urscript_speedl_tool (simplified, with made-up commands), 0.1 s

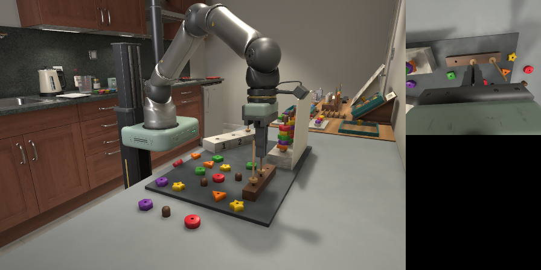R 138 216 585, 1 100 -6, -51 -4 -86, 4. Base. Camera 314, 0 28 96, 100 2 0

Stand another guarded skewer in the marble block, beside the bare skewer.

speedl(in_tool([0.000, 0.000, 0.000, 0.00, 0.00, 0.00]), a=5)
rq_move(255)
set_base([0.000, 0.000, 0.00])
